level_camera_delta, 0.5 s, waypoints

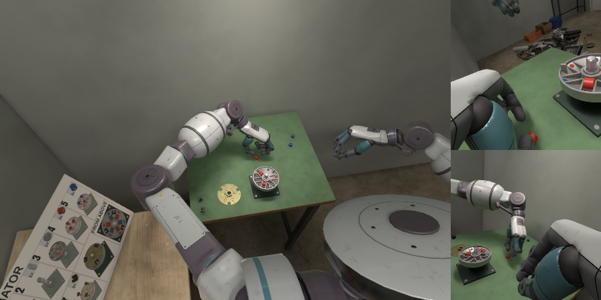R 433 843 584, -48 86 -15, -70 -28 66, 0, tips 20 51 152, 30 65 155, 6 64 154. L 146 998 689, 7 97 -23, -100 9 5, 11, tips 24 -36 133, 26 -81 135, 9 -54 93. Base. Camera 1029, 0 81 58, 100 0 0

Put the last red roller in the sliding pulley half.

R500501500t500502499i500498500m501499499 L503497503531558494500t500500500i500500500m500500500 B500500500
